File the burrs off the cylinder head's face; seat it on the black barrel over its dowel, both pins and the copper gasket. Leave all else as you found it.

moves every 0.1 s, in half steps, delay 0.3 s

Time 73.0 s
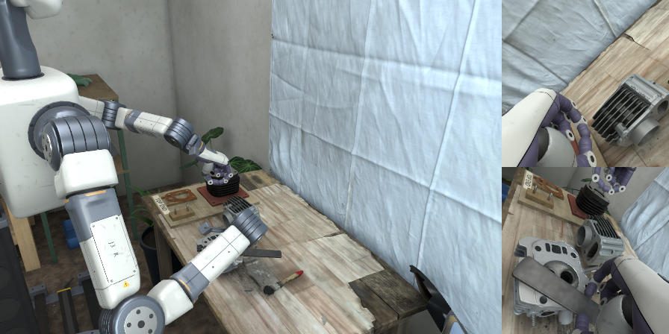C525 R486679479493598518500482598012t517528607i519565609m506545563r490543556l478542551e440647386 L469658542504600503406505465000t517461606i520449608m507456568r490459561l479460555e375611581

R477502504500490500500
R463504482
R447504463502498499500
R437504460
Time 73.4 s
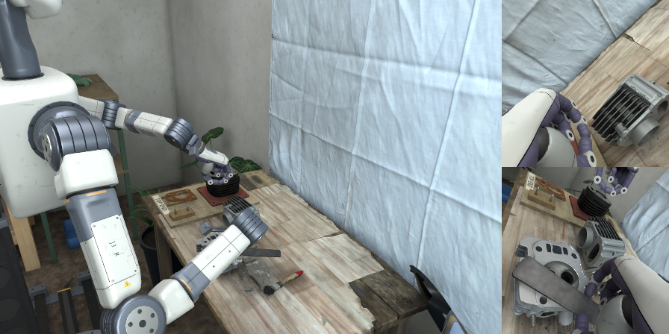C525 R485679480492598518497482598012t517528607i519565608m506545563r490543556l478542551e441647386 L469658542504600503406505465000t517461606i520449608m507456568r490459561l479460555e375611581

R432500489500500500500e448500476
R434494530498500501500e466516512
R436492565496500502500e485530543
R440490581494498501500t505525485i505473480e498534563
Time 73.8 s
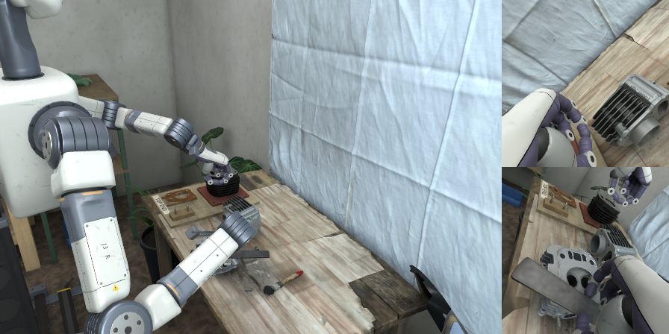C525 R476679476493598518495481598012t516528607i519565608m506545563r490543556l478542551e434645380 L469658542504600503406505465000t517461606i520449608m507456568r490459561l479460555e375611581

R469492584493498499500
R513496573495500498500
R549502555
R569506542498500501500
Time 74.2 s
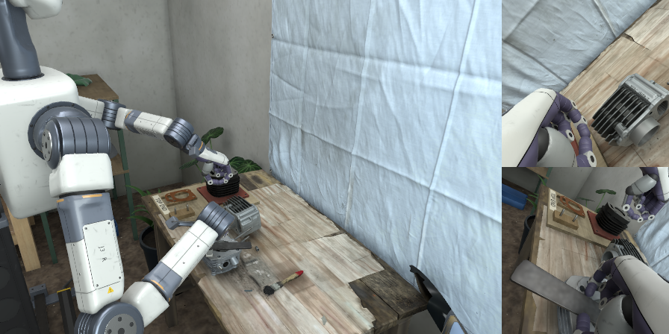C525 R463677485492598516495484599012t516528607i519566609m506545563r490543556l478542551e430650386 L469659542504600503406505465000t517461606i520449608m507456568r490459561l479460555e375611581

R569510510501500502500
R562514472e518490488
R561516448504500500500
R563518445504500500500
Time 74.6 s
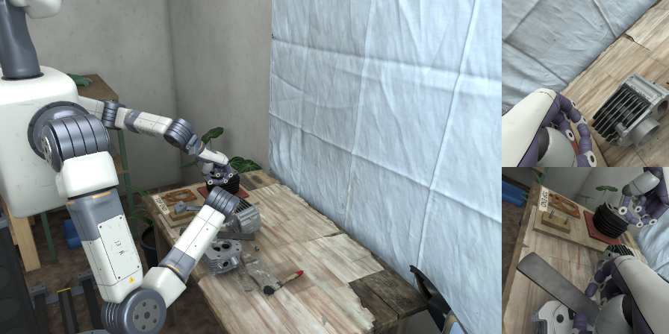C525 R469676497492599512494487599013t519528607i518565608m506545563r490543556l478542551e439653399 L469658542504600503406505465000t517461606i520449608m507456568r490459561l479460555e375611581

R554516445504500500500
R532514441504502500500
R510508465
R500502509500500500500
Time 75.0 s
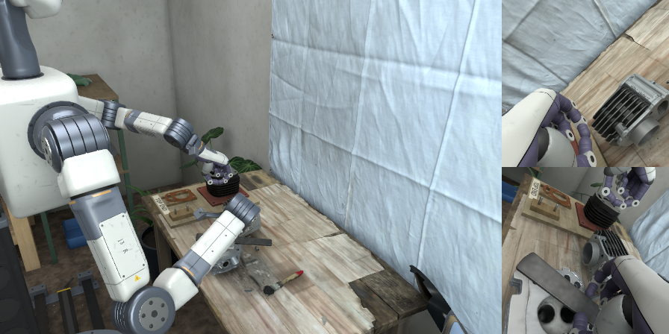C525 R481678490492599515494485599012t519528607i518565608m506545563r490543556l478542551e443650395 L469658542504600503406505465000t517461606i520449608m507456568r490459561l479460555e375611581

R483496544497498499500
R457494554496498500500
R438492557496500500500e484520536
R438492562497500499500t501525485i506473481e481522545
